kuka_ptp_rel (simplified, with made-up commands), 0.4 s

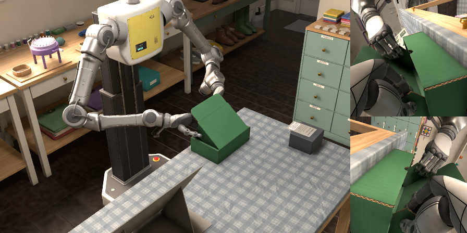R joints 9 45 -42 114 1 -12 -35, 607 -171 984, 94 6 -33, -3 99 10, 0, tips 18 46 131, 24 60 134, 6 60 134, -11 59 132. L joints 18 33 -53 110 -16 -22 -22, 610 40 985, 94 -9 -34, 6 99 -10, 0, tips 18 -48 131, 24 -61 134, 7 -61 135, -11 -64 130. Torso joints 847. Base. Camera 1545 -1327 2059, -57 61 -55, 74 67 -4

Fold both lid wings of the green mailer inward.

R: PTP_REL {A1 0.95, A2 1.54, A3 -1.15, A4 0.54, A5 0.58, A6 -0.84, A7 0.21}
R: SET_thumb({thumb_x -2.6, thumb_y -20.6, thumb_z 8.8})
R: SET_index({index_x 0.7, index_y 13.9, index_z 5.7})
R: SET_middle({middle_x 0.2, middle_y 3.6, middle_z 0.9})
R: SET_ring({ring_x -0.1, ring_y 3.3, ring_z 0.3})
L: PTP_REL {A1 1.18, A2 1.31, A3 -1.25, A4 0.68, A5 0.96, A6 -1.33, A7 -0.23}
L: GRIP(0.4)
L: SET_thumb({thumb_x 0.0, thumb_y -0.1, thumb_z -0.9})
L: SET_ring({ring_x 0.0, ring_y 0.9, ring_z 0.0})
